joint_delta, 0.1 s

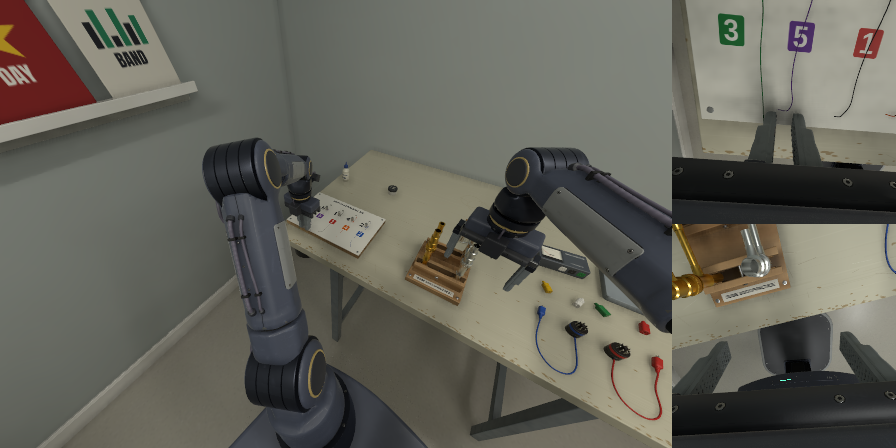R joints -42 37 -2 69 -14 88 42, 443 43 1055, 0 0 -100, 0 -100 0, 110. L joints 32 21 -11 85 -12 61 -27, 384 536 891, 0 0 -100, 17 -99 0, 15. Torso joints 437. Camera 32 58 1455, 53 49 -69, 68 -73 0

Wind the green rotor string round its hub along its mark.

R500500500501500500500500 L502486499511499502495500
